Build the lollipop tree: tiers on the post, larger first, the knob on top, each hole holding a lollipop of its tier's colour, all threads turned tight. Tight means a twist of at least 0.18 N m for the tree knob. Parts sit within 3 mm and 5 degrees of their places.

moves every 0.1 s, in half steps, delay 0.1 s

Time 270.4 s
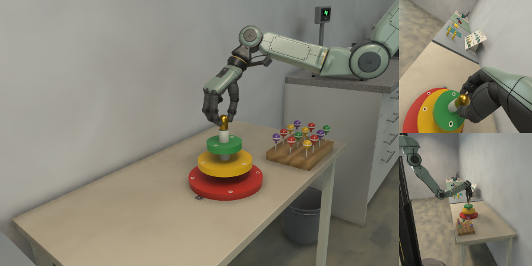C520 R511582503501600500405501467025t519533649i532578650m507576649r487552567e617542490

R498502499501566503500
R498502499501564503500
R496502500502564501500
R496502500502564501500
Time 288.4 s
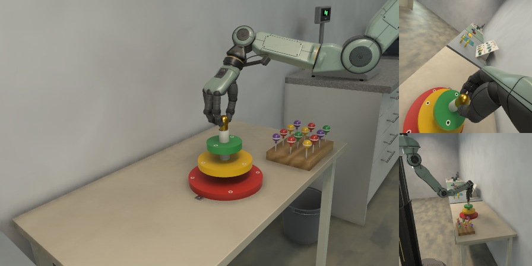C520 R511582503501600500415501447024t519534649i531579650m508577649r487549573e613539493

R497500496501570503500t503523493i498490497m500491497r500501497
R497500496502566501500t503521494i498491497m500492497r500501497
R497500496502564501500t503520494r500501497
R495500497502564501500t504519495i498492498m500493497
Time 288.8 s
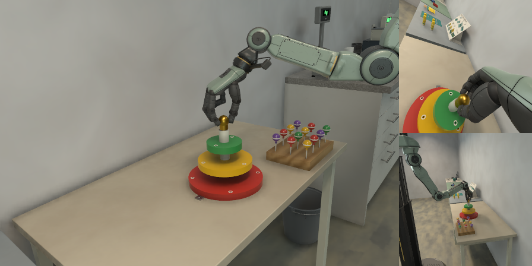C520 R511582503501600500400501496025t518534649i531579649m508577649r487550569e622545486

R496498498502566501500t504521494m500492497r500501498
R496498498502566501500t504525492i499490497m499491496r500501499
R495500497502566501500
R495498497502566501500t504526492i499489497
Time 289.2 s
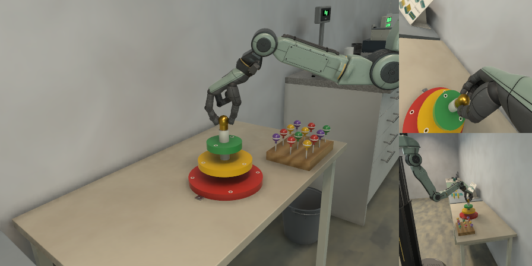C520 R512582502501600500411501545025t518534649i531578649m507577649r487551567e623546481

R494498499502564501500t505527491i498489497m500490496
R494498499502566501500t506528491i498488497m500489496
R494498499502570501500t506527491
R494498499502574501500
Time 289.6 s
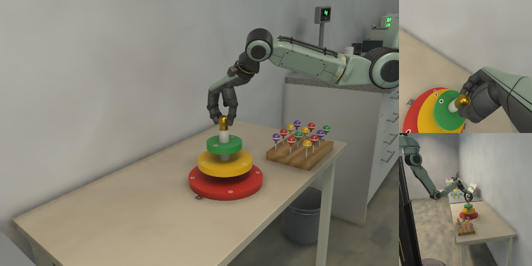C520 R512582502500600500444500583024t518534649i531578650m507577649r487551567e616543476

R494498499502576501500
R493498501501578498500t506525493i498489497m500490497
R493498501501580498500t505521494i498491497m500492497
R495498502503572499500t502509498i499496499m500497499
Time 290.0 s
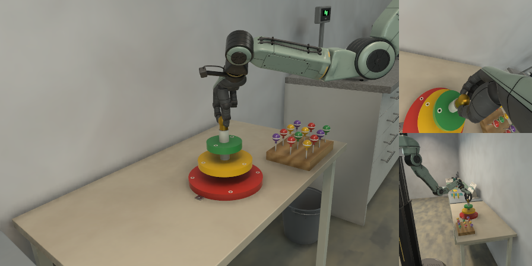C520 R512582502500600500500500600025t518534649i530579650m507577650r487551567e601533473

R495498502501562498500t500500499i501500500m500500499
R495498502500540500500t500499500i501500500
R496498503500516500500i500501500m500501500
Rt501500500
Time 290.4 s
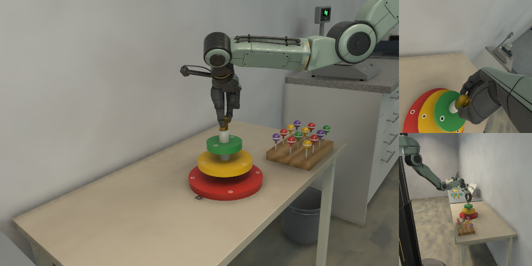C520 R511582502500600500531500595029t517531649i531579650m507579649r487551567e592525473

Rt502499500i500503500m500502500
Rt502495500i500506500m500506500r500499502
Rt502495500i500504500m501506500r500499506
R500500500500496500500t501497500r500498509
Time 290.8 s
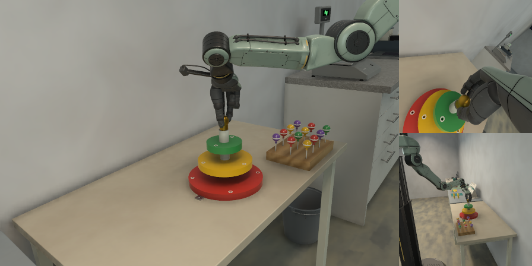C520 R511582502500600500531500595038t519527649i531584650m508584650r487550570e591524473

R500500500500474500500t501500500i500501500r500498508
R502500501500450500500r500499506
R503500499500434500500
R503500499500426500500
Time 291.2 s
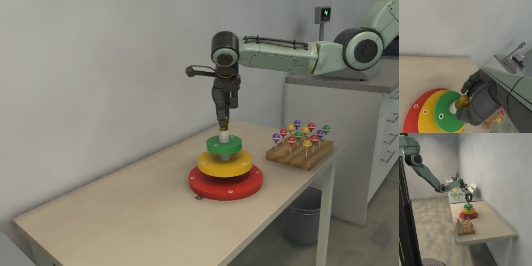C520 R511582502500600500498500600040t519527649i531585650m508586650r487549579e601533473

R502500501500424500500r500500501
R501500503500424500500
R500502500499426502500
R500502500499428502500
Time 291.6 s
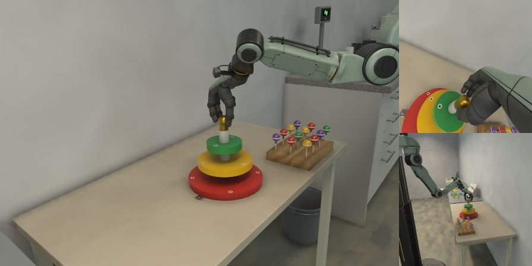C520 R511582502501600500443500582040t519527649i531585650m508586650r487549580e616542476

R500500500499432502500
R500500500499436502500
R500500500497436501500
R500500500498436499500
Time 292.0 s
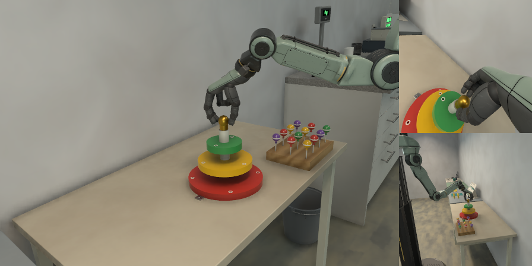C520 R511582502500600501410500543040t519527649i531585650m508586650r487549580e622546481

R500502500500436500500
R499502502497436501500
R499500502497436501500
R500500500498434499500
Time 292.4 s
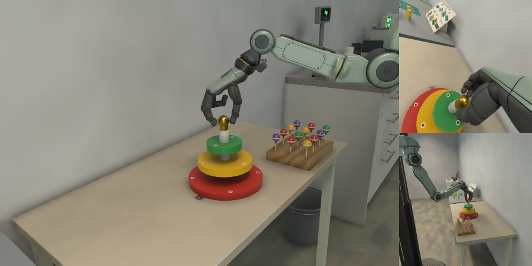C520 R511582502500600501400500495040t519527649i531585650m508586650r487549580e622545486

R500500500498434499500
R499500502498432499500
R499500502498428499500
R500500500498426499500
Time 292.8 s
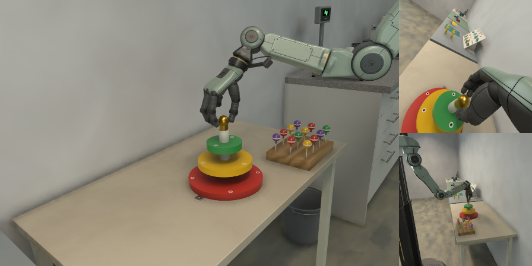C520 R511582502500600501417500445040t519527649i531585650m508586650r487549580e613539493

R502498501499428497500
R500498500499430497500
R500498500498432499500
R500500500498436499500t500504500i500496500m500496500
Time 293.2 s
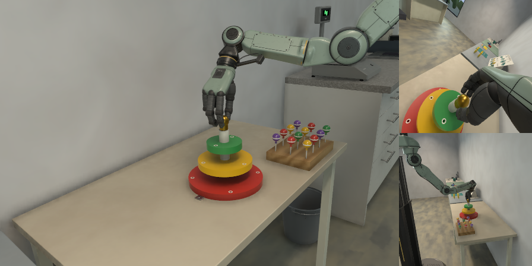C520 R511582502499600500458500409040t519527649i531585650m508586650r487549580e599527500

R500500500499442497500t500505500i500495500m500495500
R500498500501456498500t500505500i500495500m500495500
R500498500500478500500t500504500i500495500m500495500
R503500499500502500500t500501500i500495500m500495500
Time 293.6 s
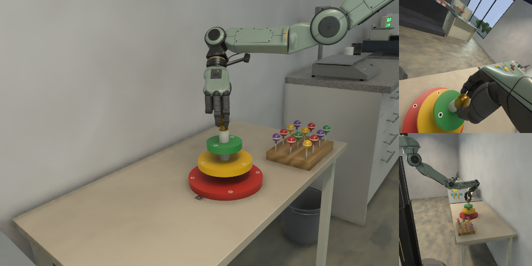C520 R511582502500600500489500401029t520531649i531580650m508580650r487549580e589515503

R503500499500530500500t501513497i499494498m500495498r500500499
R502500501500548500500t503528491i498488496m499490495r500500496
R502500501500558500500t505538485i497483494m499486493
R500498500500566500500t505535486r500500496
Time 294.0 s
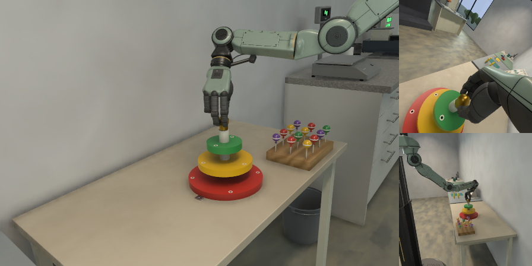C520 R511582503501600500458500409024t518534648i531578650m508577649r487549576e599526501

R499498497500568500500t506537486i497481494m499484494r500500497
R499498497502570501500t506535486m499485494r500500497
R499498497501572503500t505533488i498483495m500486495r500500497
R499498497501574503500t505530489i498485495m500488495r500501497
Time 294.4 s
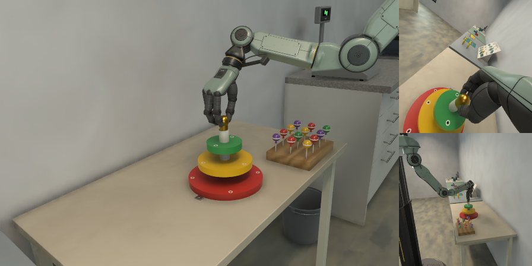C520 R511582503501600500418501443024t518534648i531578650m508576649r487549572e612538494

R499498497502572501500t505527491i498486496m500490496r500501497
R497498496502568501500t504524493i498488497m500491497r500501497
R496498498502566501500t504522494i499489497m500492497
R496498498501564503500t504520494i499490497m500493497r500501498
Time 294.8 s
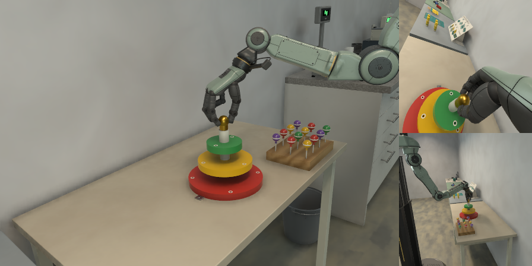C520 R511582503501600500400501493025t518533649i531578650m508577649r487550569e621544487

R496500498501564503500t504519495i499491498m500494498r500502499
R496498498500566500500
R496498498500566500500t504521494i498491497
R495500497502566501500t505520494
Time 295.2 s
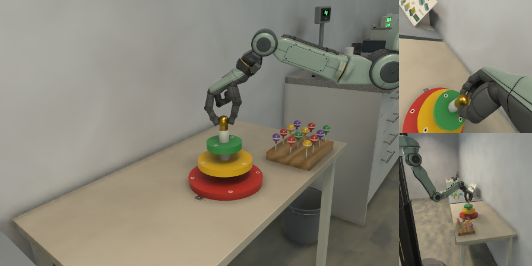C520 R511582503500600499409501541025t518533649i531578650m508577649r487552568e623546481

R495498497503566499500t505519495
R495498497503566499500t505521494
R495498497502568501500t505524493i498489497m499492497
R495498497502572501500t506525493
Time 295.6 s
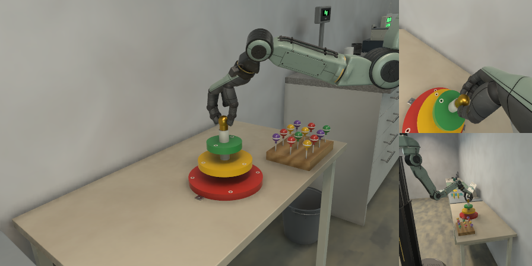C520 R512582502500600500441500581025t518533648i531578650m508577649r487552568e617543477

R494498499502576501500t506526492m499491496
R494498499500578500500t506525492
R493498501501578498500
R493498501501574498500t503513497i499494498m500496498
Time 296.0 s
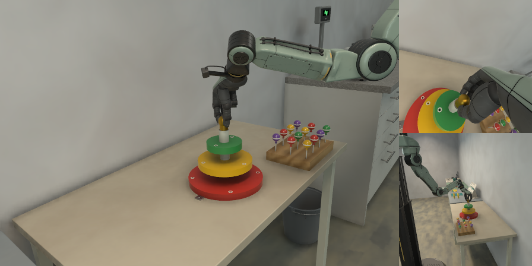C520 R512582502500600500496500600025t518534648i530578650m507576649r487552568e603534473

R495498502502568501500t500500501i501500500m501500500
R495498502502548501500t500499500i500501500m500501500
R496498503501522498500
Rt502500499i500501500
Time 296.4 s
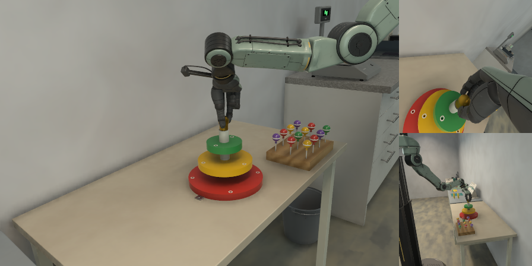C520 R511582502500600501531499595029t517531649i531579650m507579649r487552568e592525473

Rt502500500i500502500m500501500
R500498500t502496500i500505500m500505500r500500501
Rt502495500m501507500r500498505
Rt501496500i500503500m501505500r500497508
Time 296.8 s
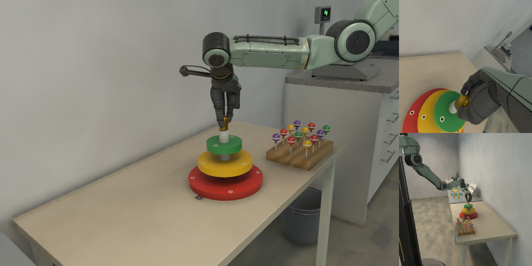C520 R511582502500600501531499595037t519527649i531584650m507583649r487551569e592524473

R500500500500496500500t500499500r500497508
R500500500500474500500t500501500i500501500r500499506
R500500500500450500500r500500504
R502500501500436500500
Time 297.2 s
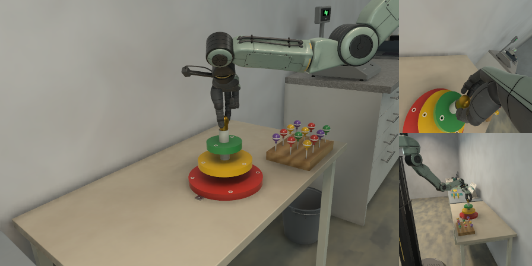C520 R511582502501600500512499599039t519527649i531585650m508585649r487548578e597530473

R502500501500426500500
R502500501500422500500
R500500500499424502500
R501502498499426502500
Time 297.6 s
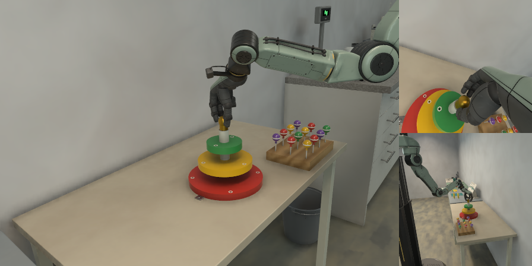C520 R511582502501600501455500589039t519527649i531585650m508585649r487549579e613541475

R502502501499428502500
R500500500499432502500
R500500500498436499500
R500500500498436499500
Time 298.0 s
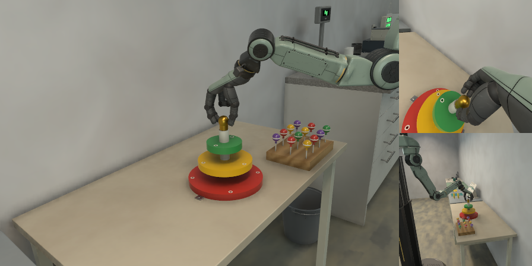C520 R511582502501600501416500554039t519527649i531585650m508585649r487549579e621545479

R499500502499436502500
R499502502497436501500
R500500500498436499500
R500498500498436499500
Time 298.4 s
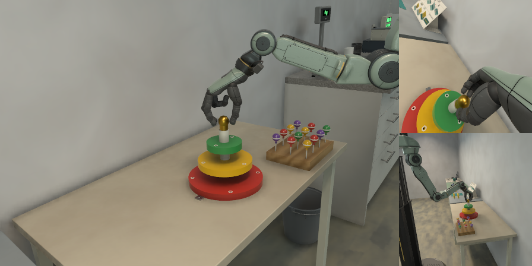C520 R511582502500600501400500507039t519527649i531585650m508585649r487549579e622545485

R500500500497436501500
R499500502497436501500
R499500502498434499500
R500500500499430497500
